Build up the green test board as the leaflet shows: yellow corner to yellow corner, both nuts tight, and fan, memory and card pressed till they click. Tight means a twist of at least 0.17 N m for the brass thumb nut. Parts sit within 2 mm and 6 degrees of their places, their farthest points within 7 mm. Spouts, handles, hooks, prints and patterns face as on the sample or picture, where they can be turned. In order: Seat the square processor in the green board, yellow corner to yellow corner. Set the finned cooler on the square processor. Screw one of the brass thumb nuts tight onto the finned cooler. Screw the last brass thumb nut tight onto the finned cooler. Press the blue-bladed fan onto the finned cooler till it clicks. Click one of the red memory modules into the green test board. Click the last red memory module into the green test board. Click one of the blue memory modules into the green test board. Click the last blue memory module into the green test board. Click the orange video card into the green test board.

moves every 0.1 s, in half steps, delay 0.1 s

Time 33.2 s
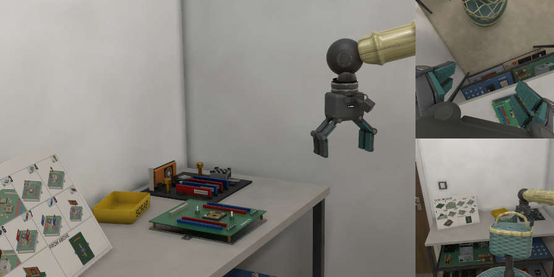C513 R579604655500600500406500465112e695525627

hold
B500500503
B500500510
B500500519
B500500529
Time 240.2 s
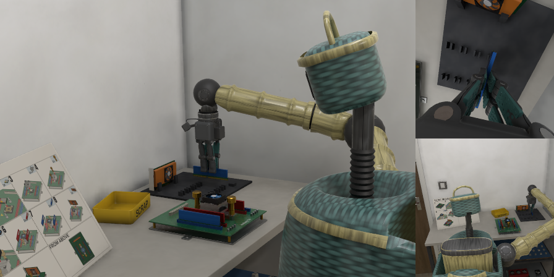C513 R498640768500600500551500586005e608609727

R519476407
R520486387e540506495
R521494379e538512496
R522496377e533510496
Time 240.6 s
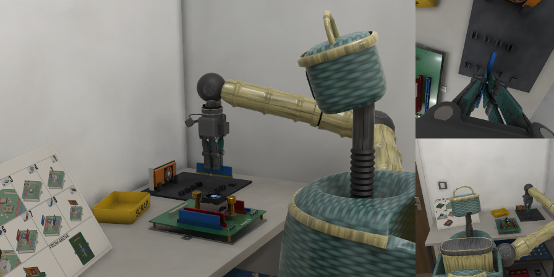C513 R502634750500600501551499586005e616608726

R522498377e529506496
R522504377e524504496
R523512380
R520518390
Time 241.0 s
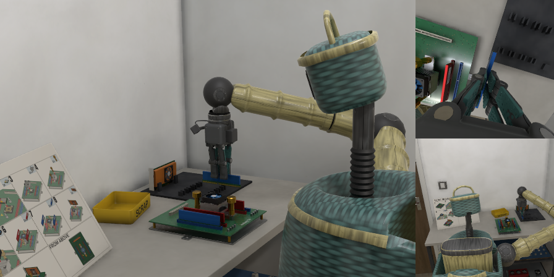C513 R506634723500600501551499586005e622610725

R514522420
R508524453
R502518477
R500508491
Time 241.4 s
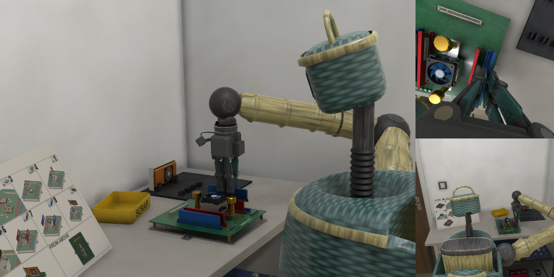C513 R510639706500600501551499586005e625610725

hold
hold
R501502498
R501506498
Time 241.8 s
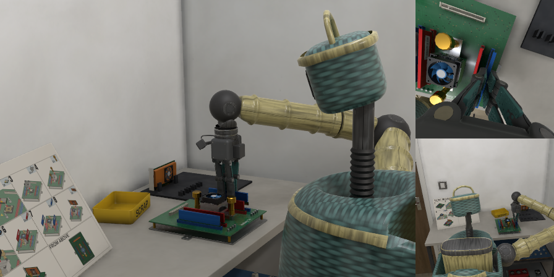C513 R510640705500600500551500586005e625611725

R500508500
R500508500
R501508498
R499508497
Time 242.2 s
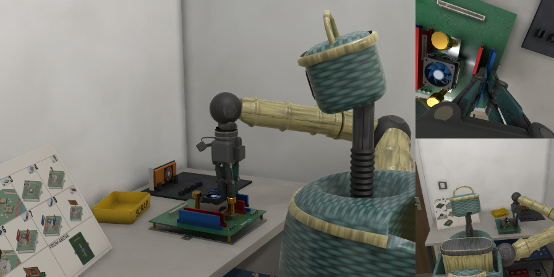C513 R510642705500600500551500586005e626611725

R499510497
R501512498
R501514498
R501520498
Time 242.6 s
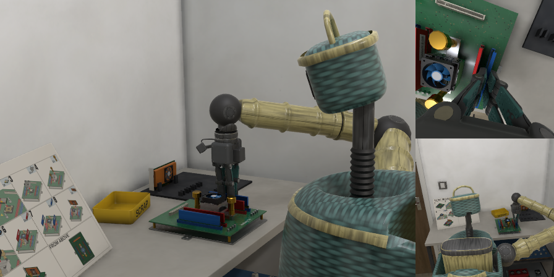C513 R510643705500600500551500586005e626611725

R501524498
R501524498
R501524498
hold
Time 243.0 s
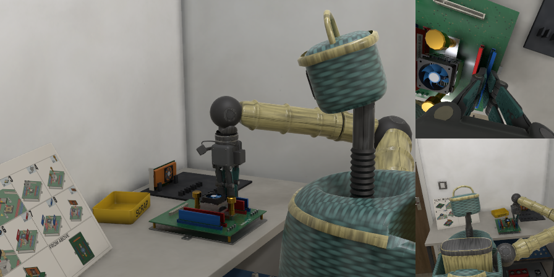C513 R510644705499600500551500586006e626612725

hold
R501508498
R501500498
R501496498
R501494498
hold
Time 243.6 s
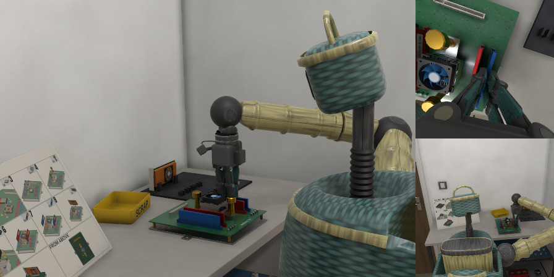C513 R510644705499600500551500586005e626612725

hold
R501496498499500497510
R501498498499500497504
R500500500
hold
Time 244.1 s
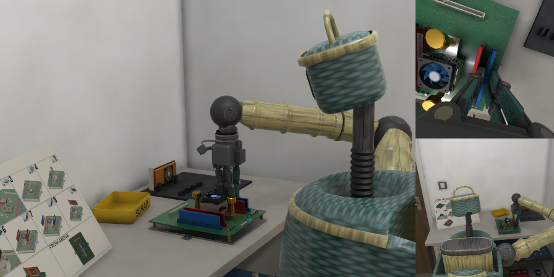C513 R510644705500600500551500586010e626612725

hold
hold
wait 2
R499474497e497498501
R497446501500500500523e491488500
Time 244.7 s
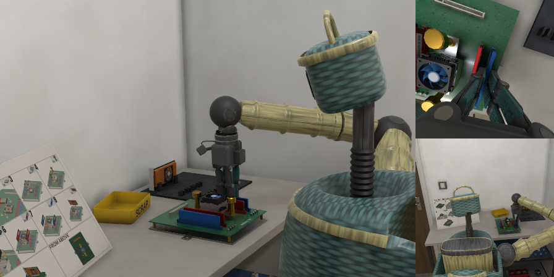C513 R510644705501600499551500586010e626612725

R489426513500508500500e480476499
R478418532500518500500e471468499
R457444561500536500500e459470502
R439478588500556500500e449476504
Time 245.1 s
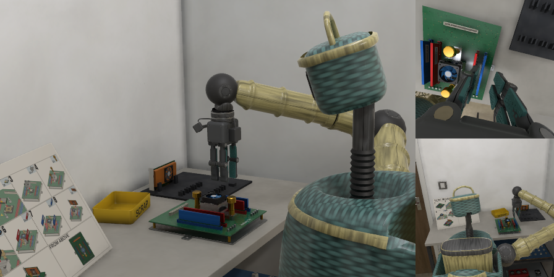C513 R507628710500600499559501581033e622607725

R431498600501568498500e442478505
R431502600503574499500e438480503
R433502596504578500500e439480501
R434502595504580502500e437482501
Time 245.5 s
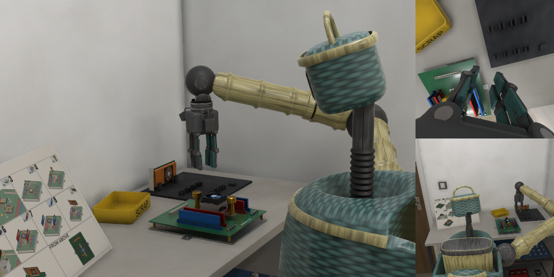C513 R492626731501600499591500540033e609602726

R434502595504578502500e432480498
R435502597502578501500e424482496
R431502600502574501500e414482494
R429504604504568500500e404484491
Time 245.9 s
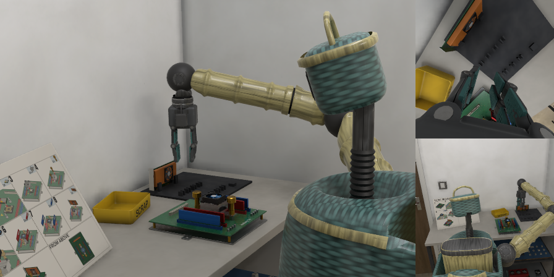C513 R478626753500600498598500483033e594598725

R429506604504552500500e397490488
R434514595504536500500e396500485
R455528565504518502500
R478536532504506502500
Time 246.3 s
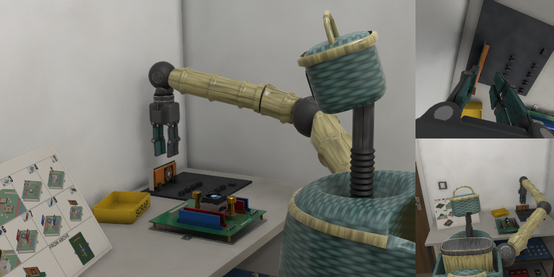C513 R463628773500600498587499450033e571595722

R494524513
R496510503
R498502499
hold
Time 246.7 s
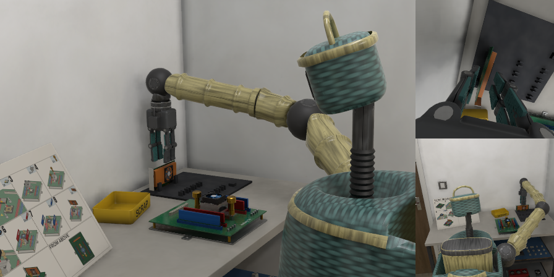C513 R462633776499600500586500449033e567597722

hold
hold
R501520498
R504540497
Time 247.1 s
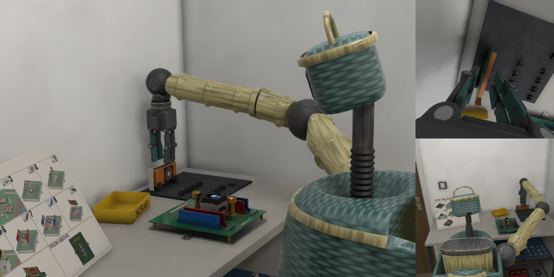C513 R462633776499600500586501449033e567598722

R504548497
R503544499
R501528498
Re500512504
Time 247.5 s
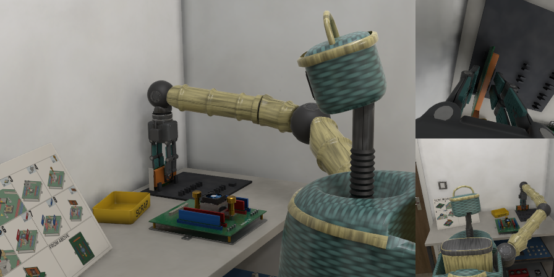C513 R462643776499600500586500449033e570601724

R498500499
hold
hold
R501498498500500500475
hold
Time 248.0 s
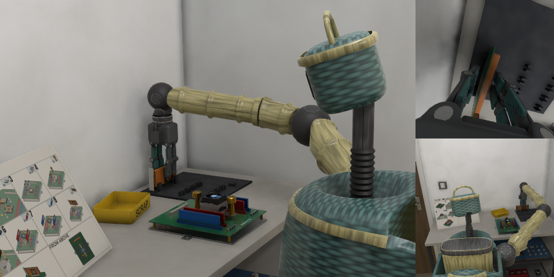C513 R462644776499600500586501449033e570602724

hold
R499498497
hold
hold
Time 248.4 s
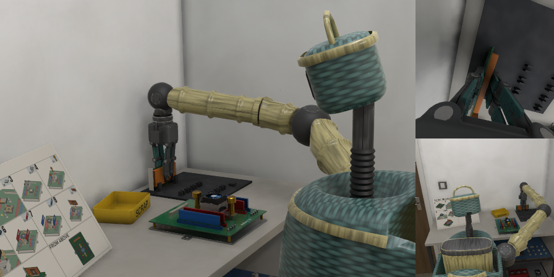C513 R462644776499600500586501449015e570602724

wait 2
R499482497
R498464499
R501452498
R499450497
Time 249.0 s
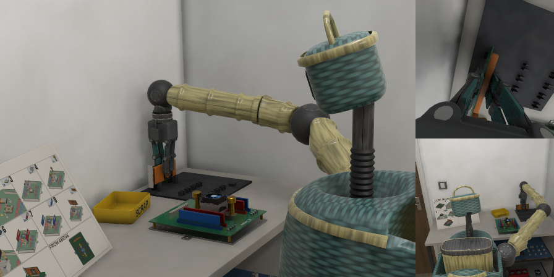C513 R462640776499600500586500449015e569601723

R500446496
R503442486e496480494
R511450450501500498500e522484500
R517466415e549486504
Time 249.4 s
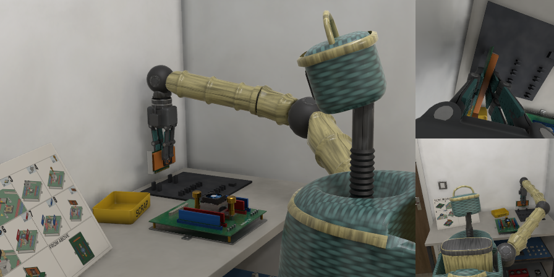C513 R462629775499600500586501449015e568596722

R522480395e562488506
R523490384e559496507
R524498383
R524500383
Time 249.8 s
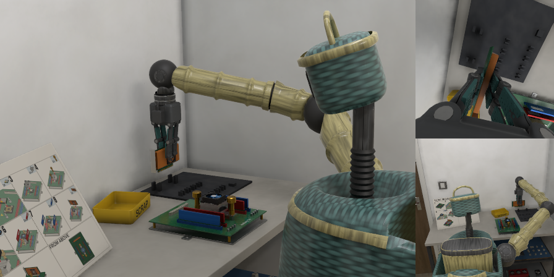C513 R467624754500600501586501449015e580593723

R524498383
R524498383e532500502
R524500383e526502502
R523506384496500498500e522498500
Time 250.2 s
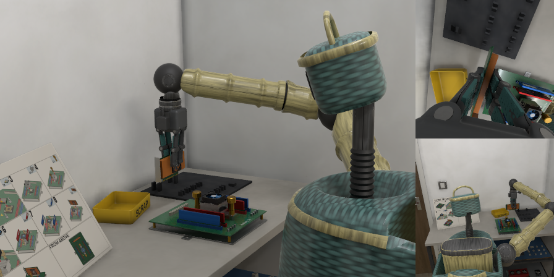C513 R472624728500600501586501449015e590592723

R521520392e515502501
R519534407
R513542442
R506538474
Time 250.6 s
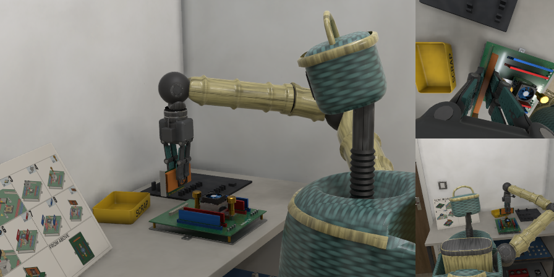C513 R477628706500600501586500449015e594593724

R500526491
R500510496
hold
hold
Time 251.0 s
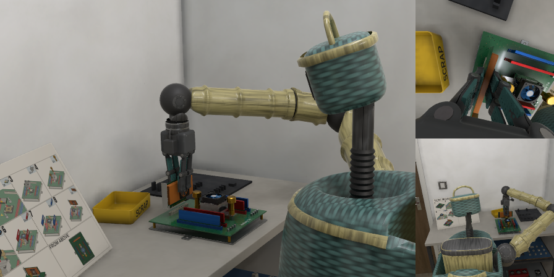C513 R478634702500600500586499449015e594594724

hold
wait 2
R500502500
R500504500
R500506500
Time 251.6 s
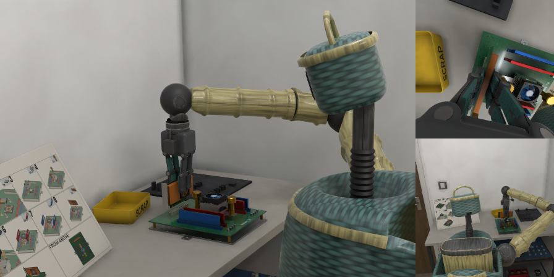C513 R478634702500600500586500449015e595594724

R501506498
R501508498
R500510500
R500508500
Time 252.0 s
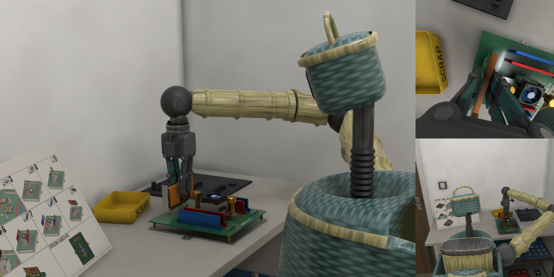C513 R478636702500600500586500449015e595595724

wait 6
R500500500
hold
hold
R500508500
R501516498e500512504
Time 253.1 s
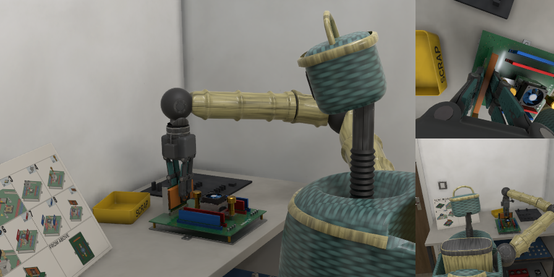C513 R478637703500600499586500449015e595595724

R500520500
R499520502
hold
hold
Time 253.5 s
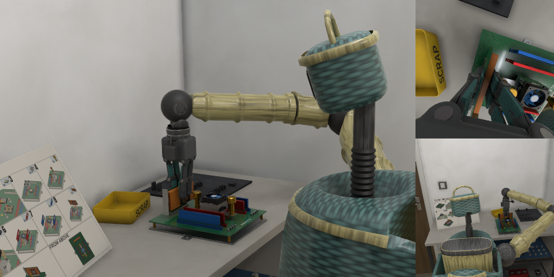C513 R478639702500600500586500449015e595596725

R499526502
R499530502
R499530502
hold
hold
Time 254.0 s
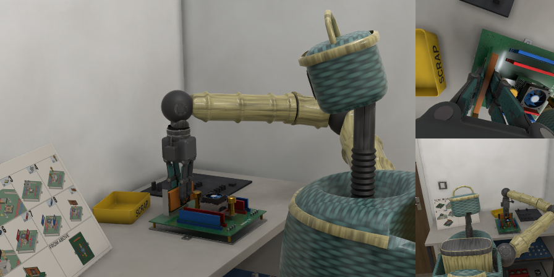C513 R478639702500600500586500449015e595596725

R499516502
R499502502
R499498502
R499496502
hold
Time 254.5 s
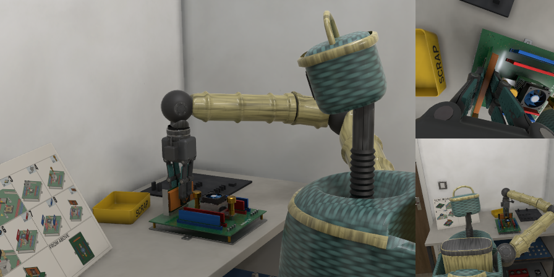C513 R478639702500600500586500449015e595596725

hold
R499498502500500500513
R499500502
hold
hold
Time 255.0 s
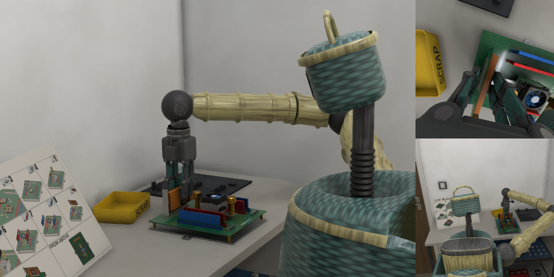C513 R478639703500600500586500449028e595596725

hold
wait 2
R500474500500500500540
R500444500500500500540e496484494
R499410497502500501540e492472489
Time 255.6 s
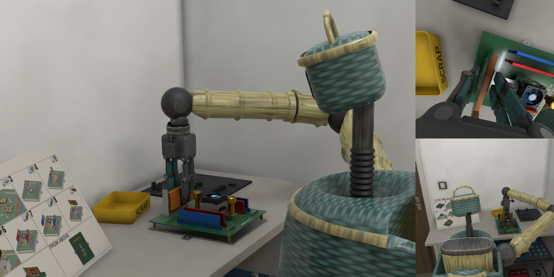C513 R478635703500600499586500449042e595595724

R499388497502500501540e487460485
R503382495500500500538e488454483
R511394492
R531428477e520454481
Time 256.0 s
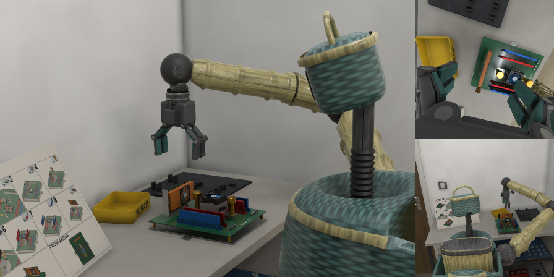C513 R479611702499600500586500449112e593587722

R551462465e548456479
R552492463e553468482
R538514472e539490492
R518516486
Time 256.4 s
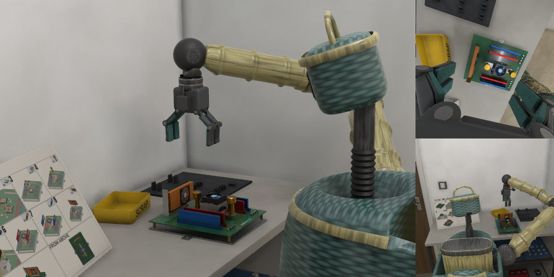C513 R488605695499600500586501449112e602579717

R506506496
hold
R499500497
hold
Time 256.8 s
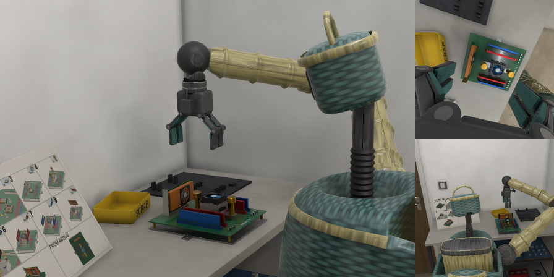C513 R490606694499600500586501449112e604579717

hold
hold
hold
hold
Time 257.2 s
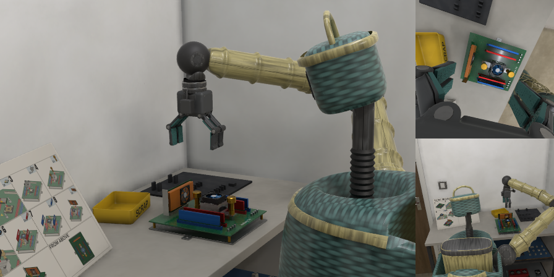C513 R490606694499600500586500449112e604579717

hold
hold
hold
hold
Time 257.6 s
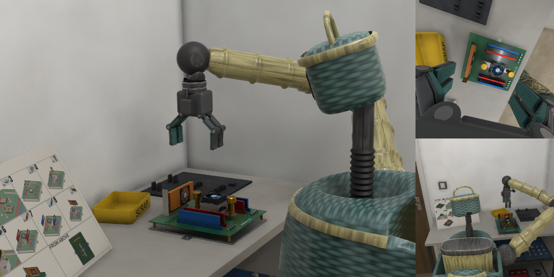C513 R490606694499600500586500449112e604579717

done
